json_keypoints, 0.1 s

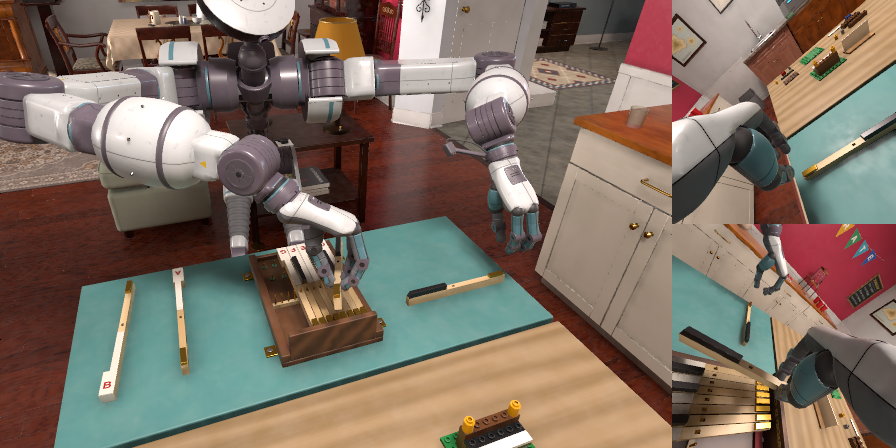R 799 112 138, 23 9 -97, 26 95 15, 7, tips 21 43 154, 31 69 155, 5 72 155. L 712 496 114, 4 11 -99, -99 -15 -6, 20, tips 21 -38 153, 30 -79 155, 6 -78 154. Base. Camera 1414 -12 651, -83 16 -54, 18 98 1
{"right": {"points": [771.3, 101.6, 254.2, 795.6, 99.5, 136.0, 802.5, 125.1, 140.0], "thumb": [20.6, 43.2, 154.4], "index": [30.7, 69.1, 155.0], "middle": [5.1, 71.7, 154.5]}, "left": {"points": [707.2, 482.8, 233.3, 692.4, 492.5, 112.9, 732.1, 498.7, 115.3], "thumb": [21.0, -37.7, 153.1], "index": [29.7, -78.6, 154.7], "middle": [5.8, -78.3, 154.5]}, "base": [0.0, 0.0, 0.000]}

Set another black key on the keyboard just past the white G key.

{"right": {"points": [772.8, 75.6, 246.6, 789.9, 72.8, 127.4, 791.2, 92.7, 128.8], "thumb": [21.4, 64.0, 147.6], "index": [29.6, 54.2, 149.0], "middle": [5.6, 65.2, 152.0]}, "left": {"points": [707.7, 482.4, 232.6, 692.6, 492.1, 112.2, 732.5, 498.4, 114.5], "thumb": [21.0, -37.9, 153.1], "index": [29.7, -78.5, 154.7], "middle": [6.0, -78.8, 154.5]}, "base": [0.0, -0.1, 0.000]}
